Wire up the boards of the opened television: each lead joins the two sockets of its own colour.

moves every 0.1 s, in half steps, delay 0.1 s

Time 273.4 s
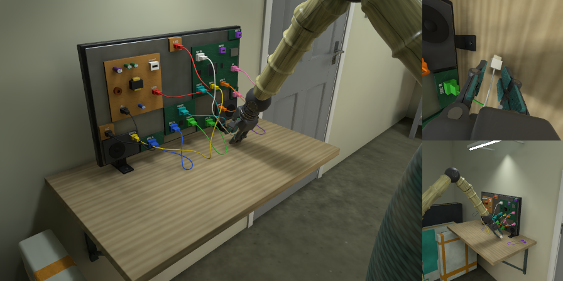C526 R525640538472582549539557428034e580497445

R500504500
hold
R500498500500500500466
hold
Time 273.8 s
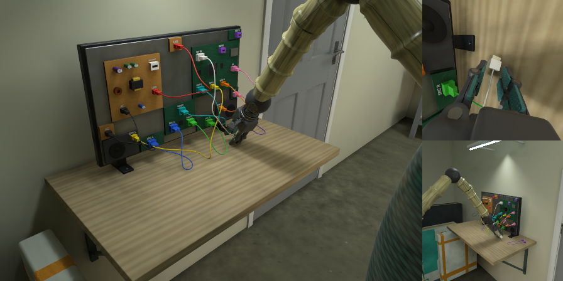C526 R525641538472582549539557428034e579498445

hold
hold
hold
hold
R512480483
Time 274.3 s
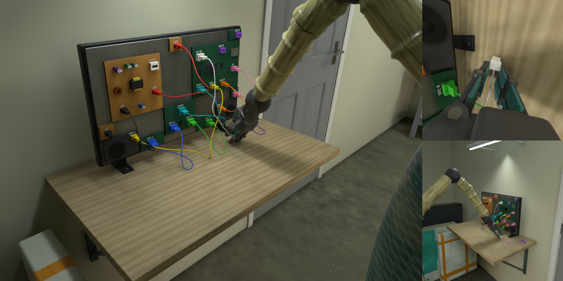C526 R525641538472582549539557428022e580498445

R525458466
R541446441502494496500
R551448422505486490500
R546444410507478485500
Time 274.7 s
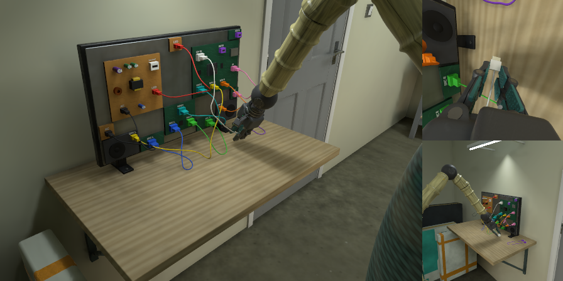C526 R530633531471582550541557429022e584490438

R532434404510470481500
R512426403512462477500
R496422405512458475500
R480418408515456471500
